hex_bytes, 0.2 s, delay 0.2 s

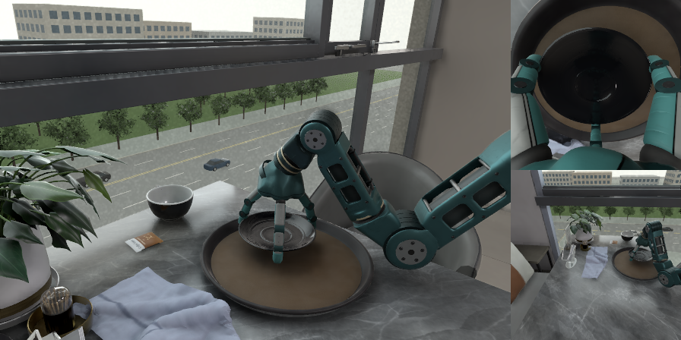R 61 407 687, 0 100 1, 84 1 -55, 148, tips 0 -88 150, 73 42 151, -72 42 152. Camera 448, 1 36 93, 100 -4 0

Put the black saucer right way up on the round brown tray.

7FC8018678008008000F68007BE7F484D85A8007B3833800
